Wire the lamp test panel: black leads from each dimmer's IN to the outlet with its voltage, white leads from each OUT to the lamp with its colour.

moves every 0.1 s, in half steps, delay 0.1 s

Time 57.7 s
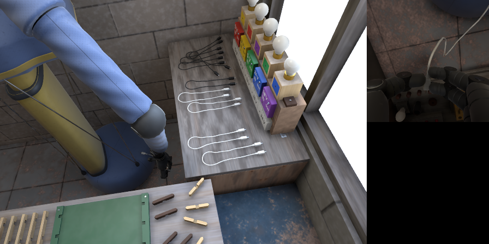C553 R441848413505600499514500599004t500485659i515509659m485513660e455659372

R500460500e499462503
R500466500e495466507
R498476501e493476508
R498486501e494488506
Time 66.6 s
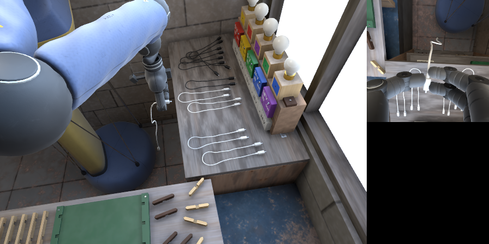C553 R465671398500600500488500599004t500485659i515509659m485513660e446550299

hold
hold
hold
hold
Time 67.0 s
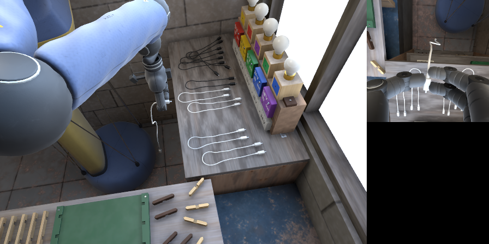C553 R465671398500600500488500599004t500485659i515509659m485513660e446550299

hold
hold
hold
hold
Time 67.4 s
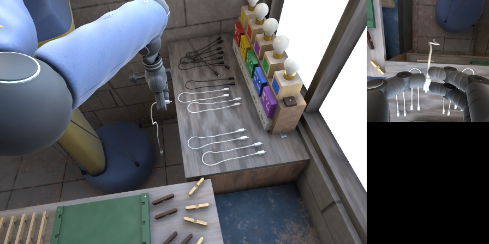C553 R465671398500600500488500599004t500485659i515509659m485513660e446550299

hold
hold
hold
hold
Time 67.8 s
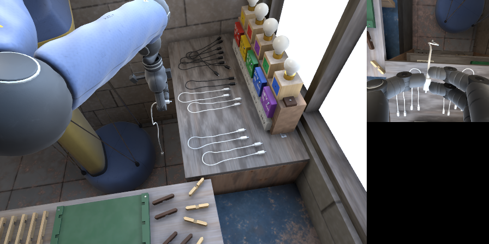C553 R465671398500600500488500599004t500485659i515509659m485513660e446550299

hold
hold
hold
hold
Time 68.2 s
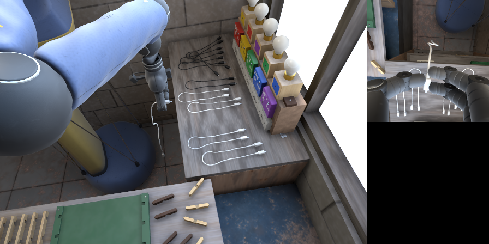C553 R465671398500600500488500599004t500485659i515509659m485513660e446550299

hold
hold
R502492503
R509486504
